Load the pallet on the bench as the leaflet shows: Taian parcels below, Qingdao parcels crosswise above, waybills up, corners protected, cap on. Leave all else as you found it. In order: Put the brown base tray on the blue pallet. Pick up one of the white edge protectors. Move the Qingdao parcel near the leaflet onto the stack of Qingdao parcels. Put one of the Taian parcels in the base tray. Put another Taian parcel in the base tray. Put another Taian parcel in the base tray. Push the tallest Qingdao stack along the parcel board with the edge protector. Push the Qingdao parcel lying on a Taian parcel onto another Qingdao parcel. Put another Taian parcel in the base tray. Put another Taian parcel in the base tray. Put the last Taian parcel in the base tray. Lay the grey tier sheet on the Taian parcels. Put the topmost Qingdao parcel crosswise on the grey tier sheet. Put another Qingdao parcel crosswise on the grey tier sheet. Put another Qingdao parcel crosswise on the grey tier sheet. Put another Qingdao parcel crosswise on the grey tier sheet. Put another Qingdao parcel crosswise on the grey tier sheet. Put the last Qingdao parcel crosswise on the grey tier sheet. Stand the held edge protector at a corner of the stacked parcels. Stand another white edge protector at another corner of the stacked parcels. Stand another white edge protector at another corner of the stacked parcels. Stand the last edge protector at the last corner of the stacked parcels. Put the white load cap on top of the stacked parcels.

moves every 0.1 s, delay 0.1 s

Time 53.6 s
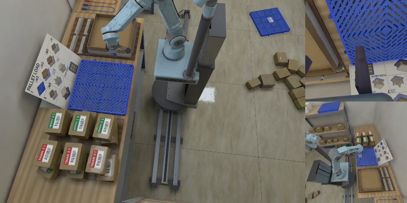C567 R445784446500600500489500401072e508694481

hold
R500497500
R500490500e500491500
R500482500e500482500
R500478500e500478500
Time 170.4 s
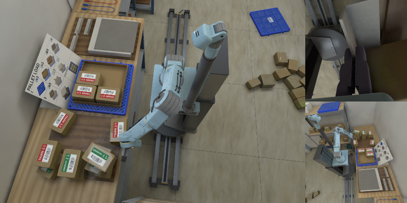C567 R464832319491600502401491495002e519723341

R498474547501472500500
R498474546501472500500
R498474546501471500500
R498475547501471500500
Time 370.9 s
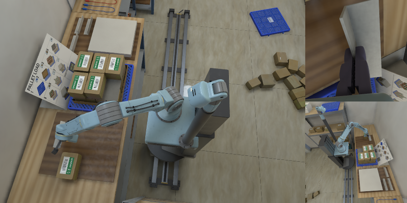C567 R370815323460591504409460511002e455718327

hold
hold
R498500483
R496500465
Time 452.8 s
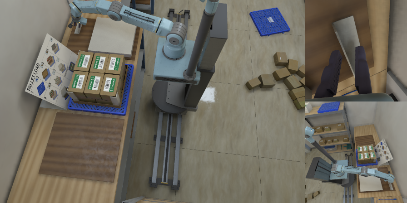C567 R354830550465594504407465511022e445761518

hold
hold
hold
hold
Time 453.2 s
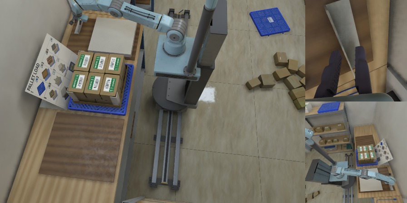C567 R354830555465594504407465511022e445761523

hold
hold
R501513501
R502525501
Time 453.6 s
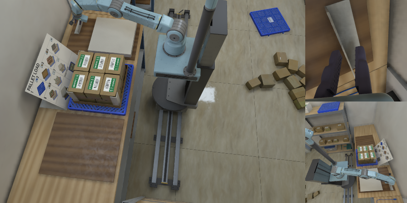C567 R354831555465594504407465511022e445761522

R505525501
R508515500
R511508500
R511504499
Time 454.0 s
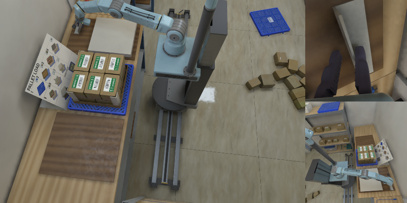C567 R357840555465594504407465511022e445764523

R508501499
hold
R501500500
R500500500500500500478
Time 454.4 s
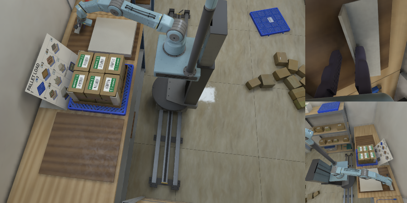C567 R360840555465594504407465511022e446759523

hold
hold
hold
hold
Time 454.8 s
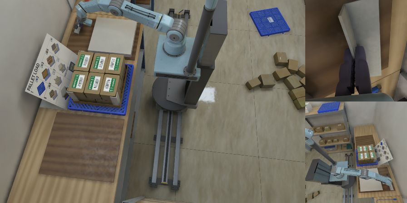C567 R360840555465594504407465511002e446758523

hold
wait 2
R503482500
R505462500
R503445499
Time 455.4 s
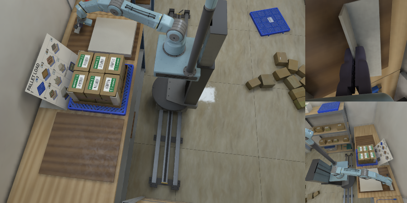C567 R361835555465594504407465511002e447751522

R501440499
R500435500
R500433500
R500434500
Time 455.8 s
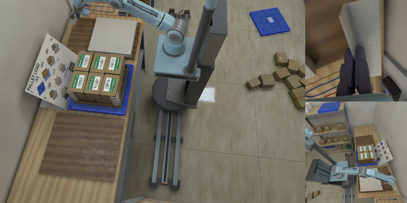C567 R361812555465594504407465511002e450740521

R501434498499500500500
R505436490495500500500
R510444479491499499500
R519459463485497499500
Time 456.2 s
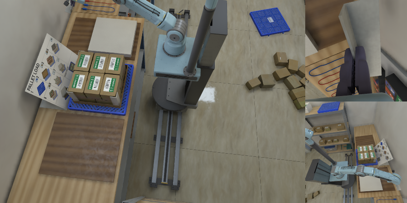C567 R363780552465594499407466512002e456728519

R527472448479496499500
R531486440476495498500
R532496437475495498500
R533500436474495498500
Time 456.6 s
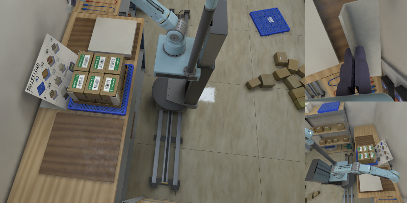C567 R373770533467591474406471516002e464714516

R534498437474495498500
R532498438474495498500
R533499437474495498500
R534498437474495498500
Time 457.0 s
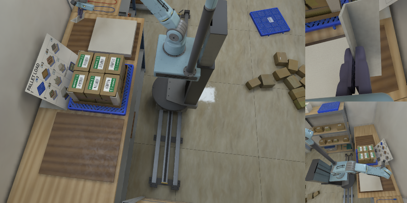C567 R387769505472575440404480519002e475703515

R533497438474495498500
R533497439474495498500
R533497440474495498500
R533497440474495498500
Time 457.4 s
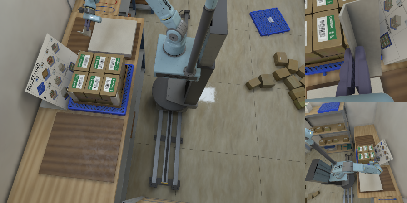C567 R401767478479547414402490518002e480698516

R532497441475496498500
R531497444476496498500e490511506
R528498451478496499500e486514506
R518499471486498499500e489510503
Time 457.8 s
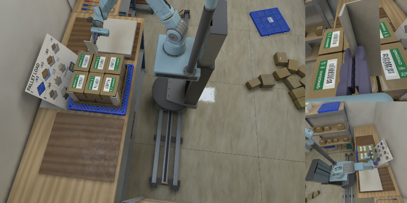C567 R417765450487509401401499513002e477702517

hold
hold
R500501500
R500502499
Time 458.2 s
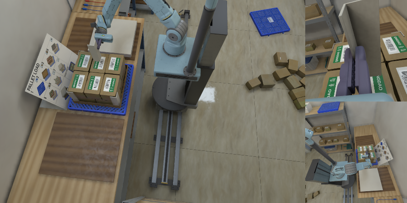C567 R420764446488501401401501512002e476703518

R500510499500499500500
R499519500
R499518500
R500512500
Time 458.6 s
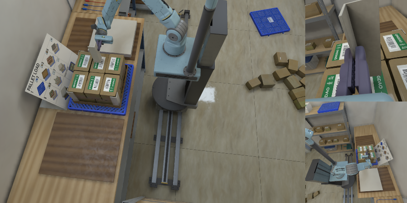C567 R420769445488501401401501512002e473706518

R501506500
R500503500500500500511
R500501500
hold
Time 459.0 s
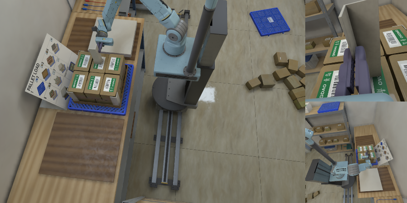C567 R420772445488501401401501512008e471708519

hold
R500500500501500500500
R497499499507500499500
R495498499514500498500
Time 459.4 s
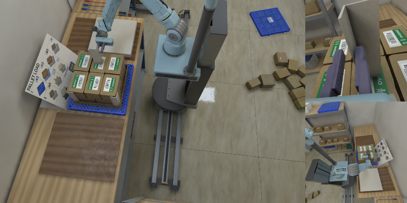C567 R420772445489501401401501511017e471708519

R496496498521500498500
R498496498525500497500
R500496498526500497500
R500496499526500497500
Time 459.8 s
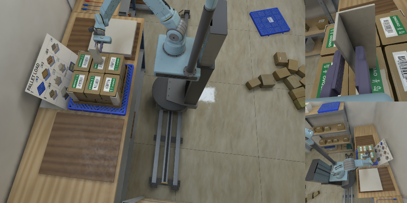C567 R418771445489529405401501511017e479698508

R500495500526500497500
R500495500526500497500
R500495500526500497500
R500495500526501496500
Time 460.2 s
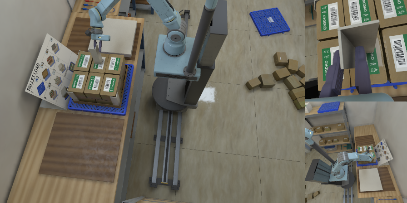C567 R418769445492564424401500511017e488689495

R500494501526501496500
R500494501526500497500
R499493501527500497500
R500494501526500497500
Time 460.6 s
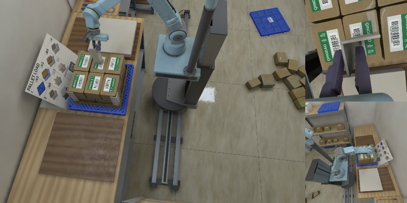C567 R418767445495589454401501511017e493687484

R500494502526500496500
R501493502525501496500
R503495501518501498500
R505498500509500499500
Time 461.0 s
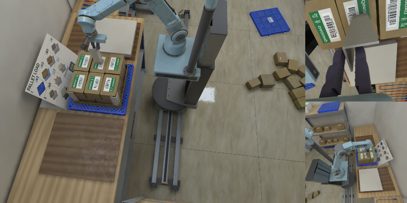C567 R418763446500600494401501512017e493688472

R505500501504500499500
R503500500502500499483
hold
hold
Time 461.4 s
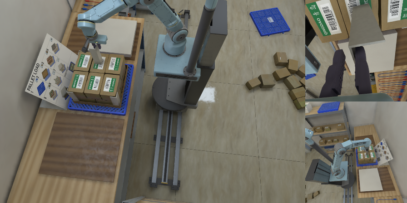C567 R420763446501600500401501512017e493688471

hold
hold
hold
hold
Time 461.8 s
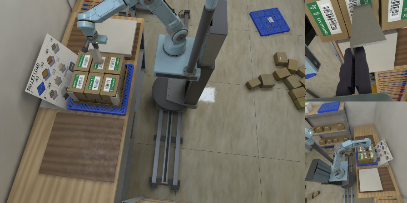C567 R420762446501600500401501512002e493688471

hold
R501484500500499500500
R503469502500497501500
R510473506499487501500
R517487510499477501500
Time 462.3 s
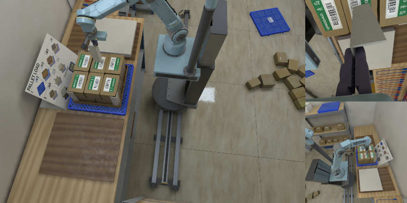C567 R421754446500600500400500507002e495687472

R521495512499473502500
R523498513498471502500
R523500513498470502500
R522500514498471502500
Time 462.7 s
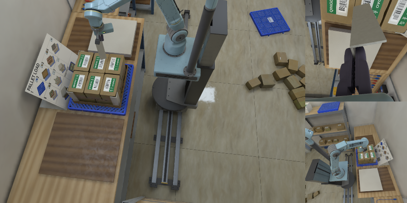C567 R430752452498600497406497466002e505682478

R523499513499471502500
R523499513499471502500
R522500513498471502500
R523500513498471502500
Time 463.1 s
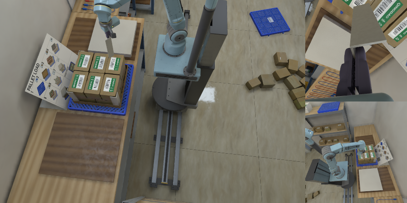C567 R440752458497600493430493429002e515678483

R523500513499471502500
R523500513499470502500
R522502513499471502500
R520508512499474502500
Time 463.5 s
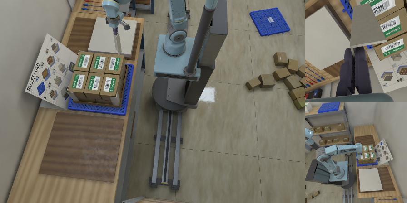C567 R451753464498599488473488405002e528675487

R513527508499483501500
R506546503499492500500
R501557500
R500558500
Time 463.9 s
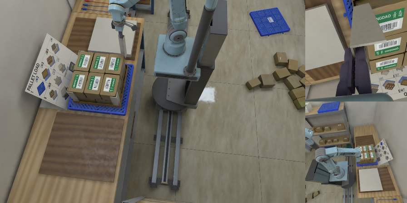C567 R455770466499599487488487402002e523676487

R500553500
R500544500
R501524500
R500508500
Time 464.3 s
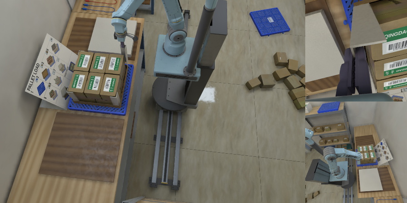C567 R455788466499599487488487402002e512679486

hold
R500499500
R500500500
R497502498
R493504495
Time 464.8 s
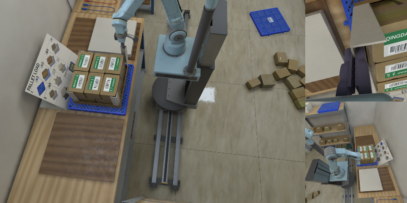C567 R455788466499599487488487402002e511679486

R492505494
R494504494
R496503496
hold
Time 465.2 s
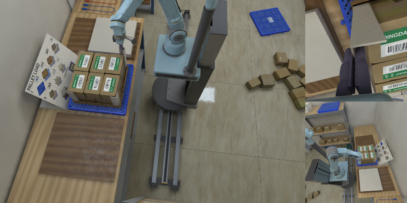C567 R452790464499599487488487402002e507680485

R499505500
R500510500
R500512500
R500511501
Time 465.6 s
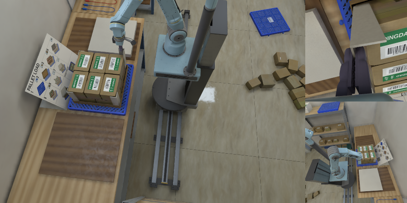C567 R452793463499599487488487402002e505681484

R501507501
hold
hold
hold
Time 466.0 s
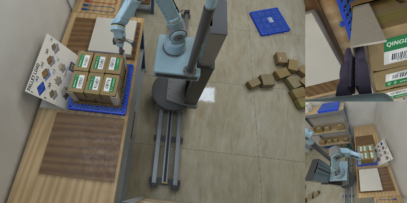C567 R452796464499599487488487402002e502682484

R500507499501500500500
R500513498502500500500
R500513497503500499500
R500509497503500499500
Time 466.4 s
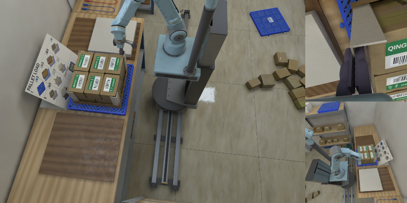C567 R452800463499599489488489401002e499684482

R500507497503500500500
R499506497503500500500
R500504497
R500502498501500500510
